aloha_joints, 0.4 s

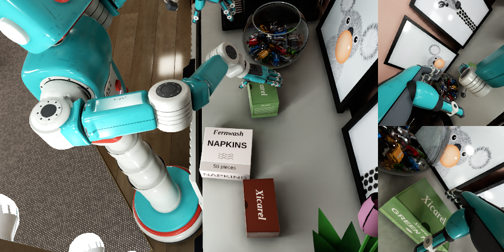R joints 88 -5 -109 62 -131 59 -97, 441 77 77, 10 0 -99, 99 7 10, 63, tips 10 -19 74, 14 81 75, 3 81 76, -8 82 73, -19 79 60. L joints 111 39 -69 113 -101 104 -110, 337 85 311, 0 0 -100, -100 0 0, 63, tips 10 8 81, 14 -69 82, 3 -70 83, -8 -70 80, -19 -69 68. Torso joints 433. Camera 384 -435 775, -16 48 -86, 99 4 -16
[1.931, 0.681, -1.197, 1.975, -1.760, 1.813, -1.920, 1.00, 0.010, 0.008, 0.081, 0.014, -0.069, 0.082, 0.003, -0.070, 0.083, -0.008, -0.070, 0.080, -0.019, -0.069, 0.068, 1.538, -0.093, -1.900, 1.077, -2.293, 1.021, -1.688, 1.00, 0.010, -0.019, 0.074, 0.014, 0.081, 0.075, 0.003, 0.081, 0.076, -0.008, 0.082, 0.073, -0.019, 0.079, 0.060, 0.433]

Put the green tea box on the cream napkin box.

[1.930, 0.681, -1.198, 1.977, -1.760, 1.812, -1.918, 1.00, 0.010, 0.008, 0.081, 0.014, -0.069, 0.082, 0.003, -0.070, 0.083, -0.008, -0.070, 0.080, -0.019, -0.069, 0.068, 1.457, -0.111, -1.865, 1.004, -2.364, 1.000, -1.713, 1.00, 0.010, -0.019, 0.075, 0.014, 0.081, 0.076, 0.003, 0.081, 0.076, -0.008, 0.082, 0.073, -0.019, 0.079, 0.059, 0.433]
